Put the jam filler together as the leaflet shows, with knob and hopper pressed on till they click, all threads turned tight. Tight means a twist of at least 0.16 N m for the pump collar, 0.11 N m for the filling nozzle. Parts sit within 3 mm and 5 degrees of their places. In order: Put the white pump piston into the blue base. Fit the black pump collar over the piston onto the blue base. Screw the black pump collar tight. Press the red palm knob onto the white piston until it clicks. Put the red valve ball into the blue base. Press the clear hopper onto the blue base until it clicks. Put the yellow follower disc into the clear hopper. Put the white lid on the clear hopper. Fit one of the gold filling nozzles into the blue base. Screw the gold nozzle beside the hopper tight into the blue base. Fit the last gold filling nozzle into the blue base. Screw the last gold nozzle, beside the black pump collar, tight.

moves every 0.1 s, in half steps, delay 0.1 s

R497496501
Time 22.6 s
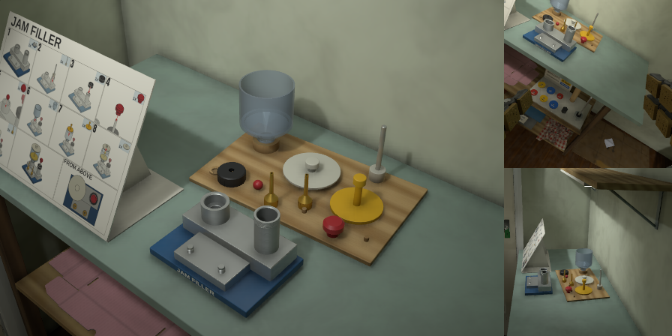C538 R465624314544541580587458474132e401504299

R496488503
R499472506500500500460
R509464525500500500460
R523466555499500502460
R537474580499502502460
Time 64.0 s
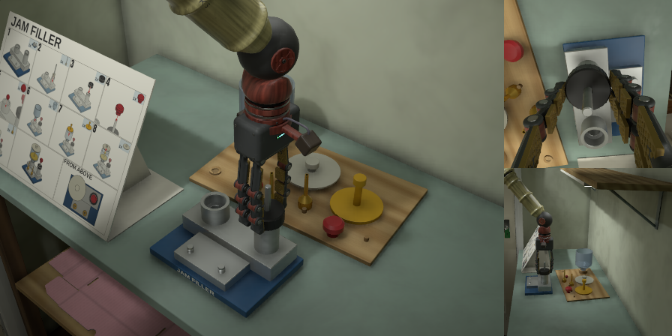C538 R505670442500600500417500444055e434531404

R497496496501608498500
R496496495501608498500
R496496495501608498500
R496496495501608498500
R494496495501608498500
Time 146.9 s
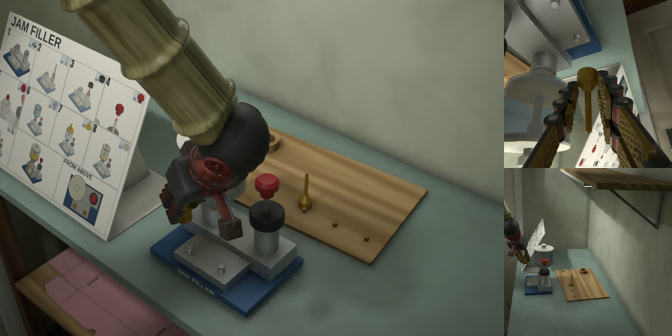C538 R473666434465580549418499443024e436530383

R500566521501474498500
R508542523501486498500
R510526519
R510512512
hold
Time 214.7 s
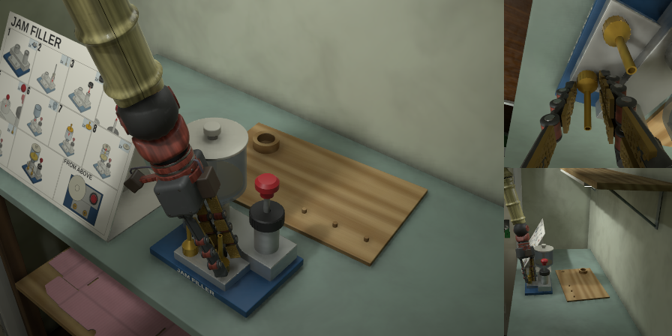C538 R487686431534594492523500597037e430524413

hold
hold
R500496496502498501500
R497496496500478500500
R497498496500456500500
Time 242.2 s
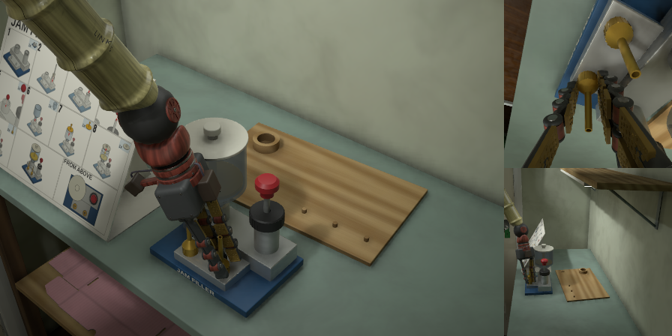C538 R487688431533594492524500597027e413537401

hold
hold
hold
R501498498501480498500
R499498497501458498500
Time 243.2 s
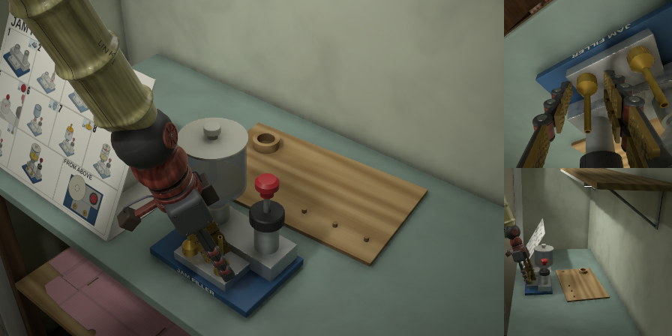C538 R487687431530594517452500588041e426527398

R496498498500426500500
R496498498502422501500e563498483
R496494498503418499500
R496494498501410498500
R497498496500410500500
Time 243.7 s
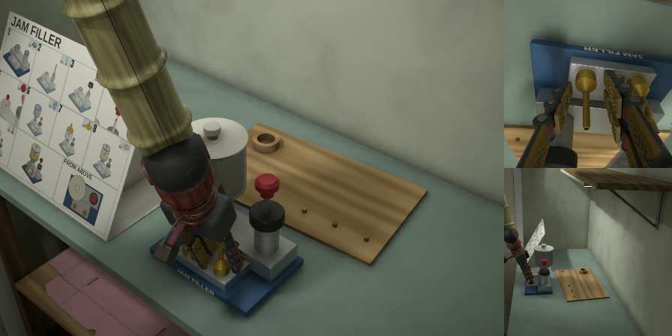C538 R487687431511594533405500532041e441525393

R500498500500410500495
R501498498500408500500
R499496497500406500500
R498496499501406498500
R498496499499406497500
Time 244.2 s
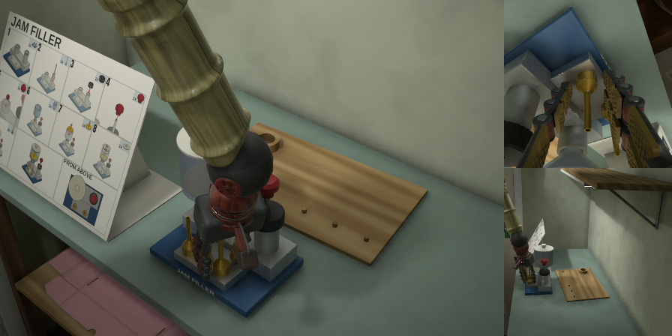C538 R487687431482594530414500449038e447532392

R498496499498416499500
R499496502500432500500
R497498501500456500500
hold
hold
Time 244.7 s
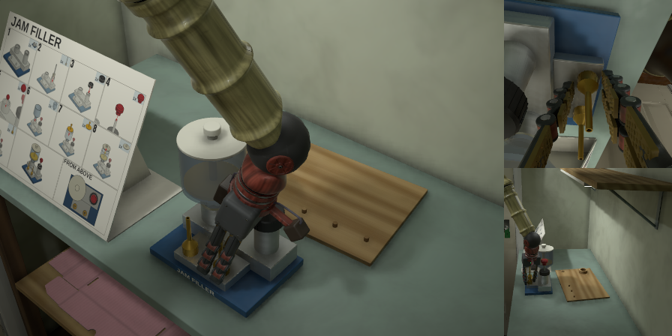C538 R487688431470594516451499413036e449537396

hold
R498496499
R498496499500500500483
hold
hold
hold
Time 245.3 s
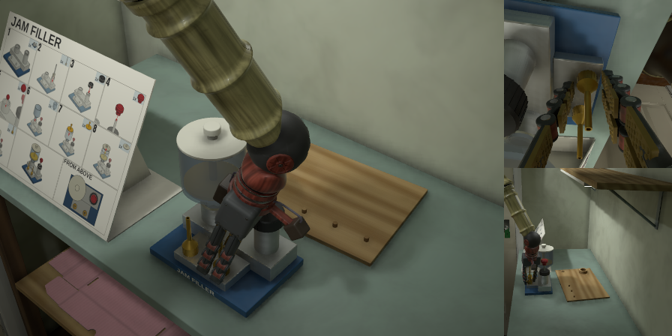C538 R487687431470594516451499413035e448537396

hold
hold
hold
hold
R498496499501506498500
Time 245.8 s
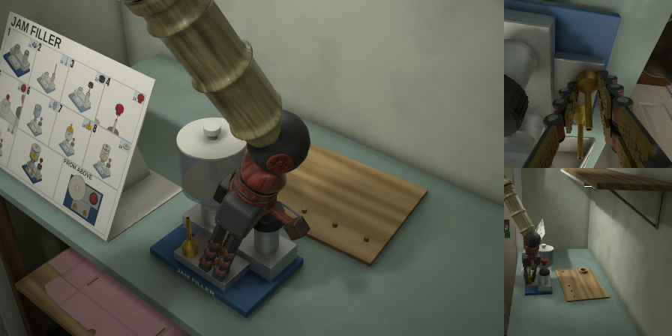C538 R487687431470594516451499413024e448537396

R498496499501526498500
R498496499500548500500
R498498499500572500500
R496498500500586500500
R496498500499592502500
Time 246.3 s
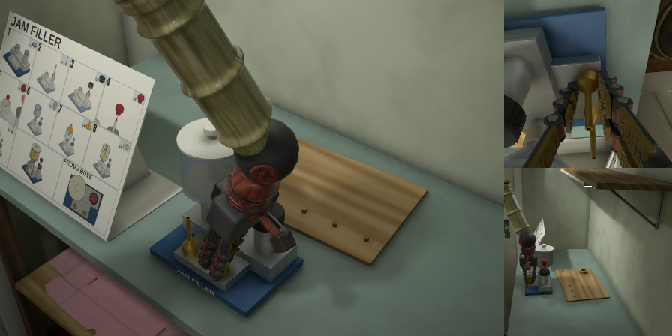C538 R487687431478594526425500434024e448534393

R496496500498594504500
R496496500498594504500
R496496500498592504500
R496496500500590504500
R494498499501590503500
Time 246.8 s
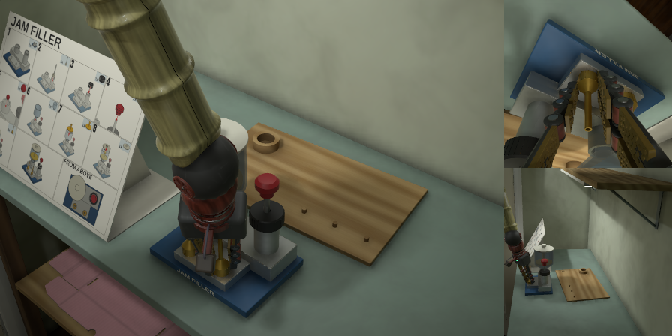C538 R488687431508594534403500523024e441525393

R494498499501590503500
R494498499501588503500
R494498499501586503500
R492498498501586503500
R492498498501588503500
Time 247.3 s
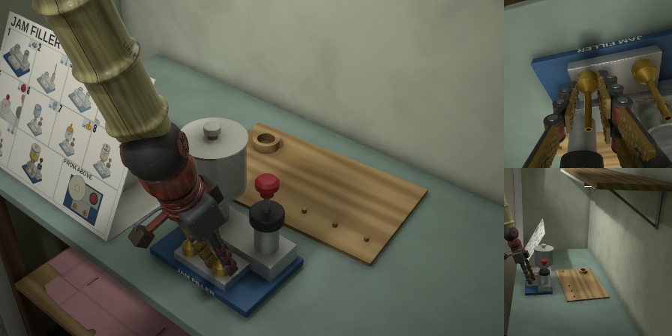C538 R488687431530594517451500587024e423529397

R492500498501590503500e456534524
R491498500504582502500
R491498500504566502517
R491498500502542501500
hold
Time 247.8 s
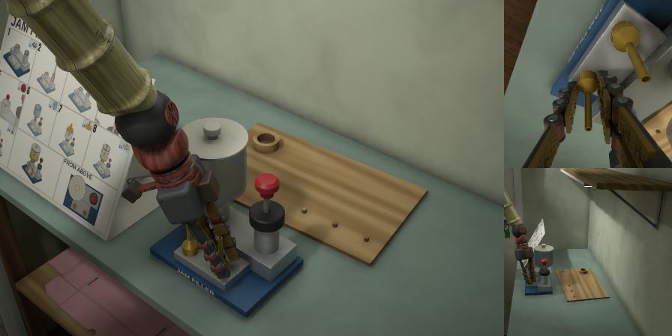C538 R488687431533594494520500598024e414535402

hold
hold
hold
hold
hold
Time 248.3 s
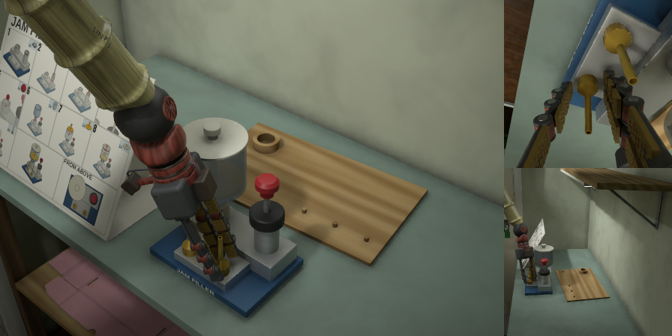C538 R486687431533594493523499597041e414535402

hold
R499498497503484499500
R499496497501460498500
R498496495500436500500
R499496497500418500500
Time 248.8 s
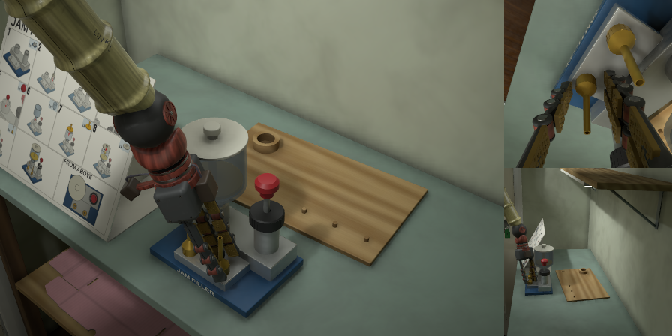C538 R487688431534594500503499600041e415533399

R501496498500410500500
R501498498501410498500
R501498498501410498500
R496498498500408500500
R495498497500406500500e568500479
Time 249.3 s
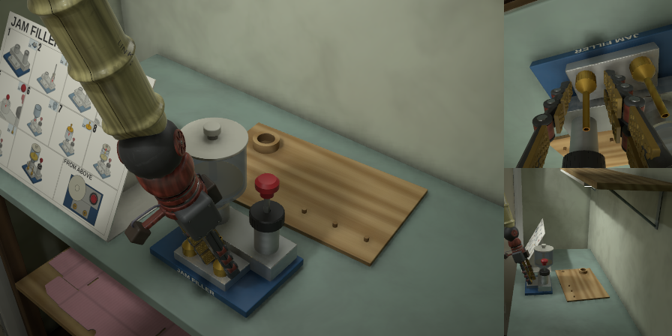C538 R488687431525594525429500570041e436524396

R495500497500406500500
R495496497500404500500
R496496495500406500495
R497498496500408500500
R499498497500408500500
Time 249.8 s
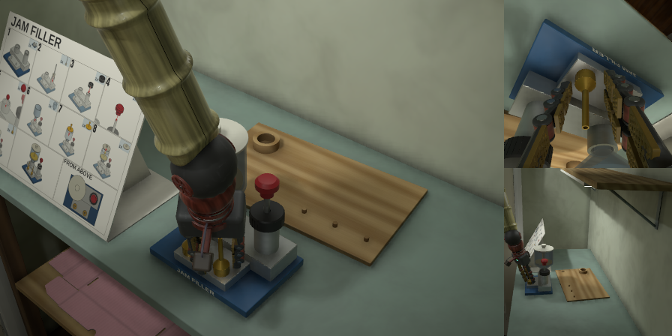C538 R487687431497594535400500490041e445528391

R498498499498406499500
R500496500498406499500
R499496502500416500500
R498498499500432500500
R496498498500458500500
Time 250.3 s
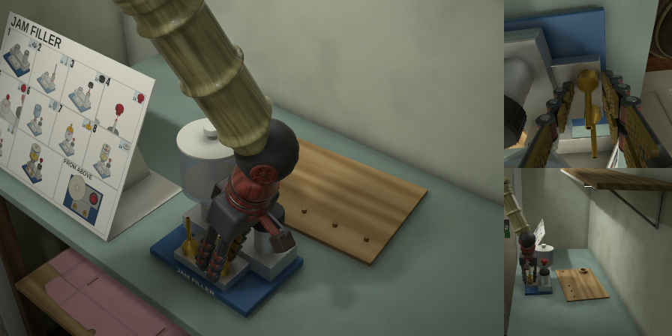C538 R487687431472594521440500420036e448536395

R498496499501482498500
hold
hold
R497496501500502500480
hold
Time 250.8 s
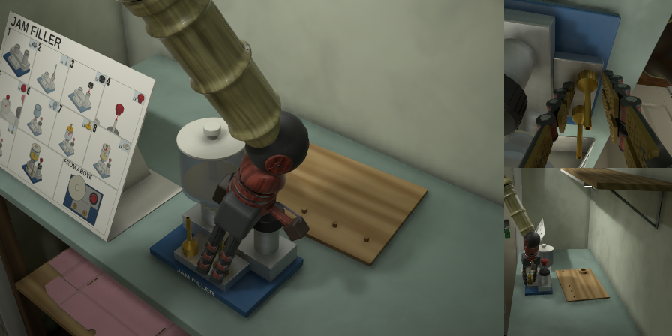C538 R487687431470594517451500413036e448537396

hold
hold
hold
hold
hold
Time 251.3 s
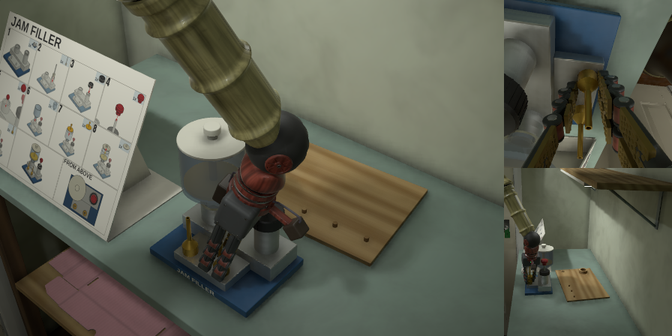C538 R487687431470594517451500413025e448537396

hold
hold
R498496499500514500500
R498496499500534500500
R498496499500558500500
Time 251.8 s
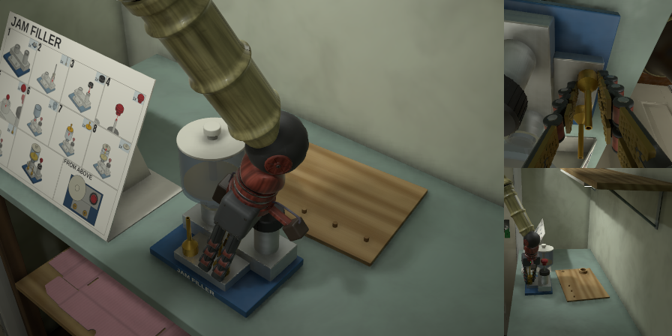C538 R487687431471594519444500417025e448536395

R498496499500576500500
R496496498499586502500
R496496498497588501500
R496496500497588501500
R494496499498588504500
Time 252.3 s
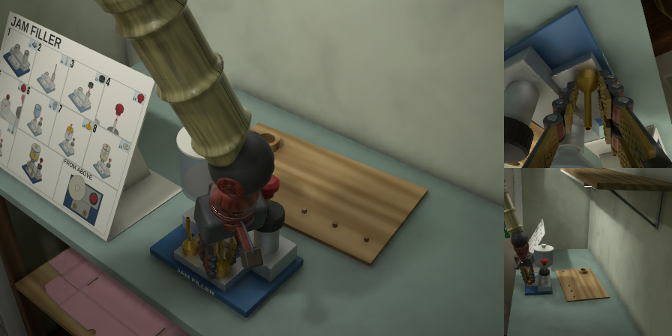C538 R487687431490594533405501468025e446530391

R494496499498588504500
R494496499498588504500
R494496499500588504500
R494498499501588503500
R492498498501588503500
